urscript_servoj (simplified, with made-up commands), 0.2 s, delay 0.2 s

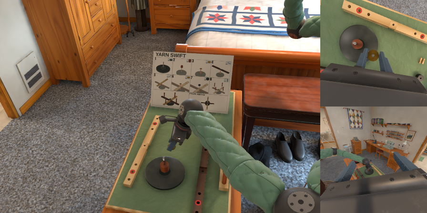R joints 55 35 -21 135 -102 58 -3, 595 -43 668, 37 93 -7, 90 -33 28, 110. L joints 54 67 -68 109 -127 72 64, 763 463 131, 38 13 -92, 33 -94 1, 33. Torso joints 813. Camera 365 1142 964, 42 -66 -62, -86 -50 -6
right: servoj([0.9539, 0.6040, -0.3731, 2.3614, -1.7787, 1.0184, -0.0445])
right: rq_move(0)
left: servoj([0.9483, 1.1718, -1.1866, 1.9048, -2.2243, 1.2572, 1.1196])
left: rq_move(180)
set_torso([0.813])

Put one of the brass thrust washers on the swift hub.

right: servoj([0.9518, 0.6051, -0.3721, 2.3590, -1.7764, 1.0172, -0.0481])
left: servoj([0.9295, 1.2535, -1.1645, 1.9155, -2.1937, 1.2371, 1.1097])
left: rq_move(202)
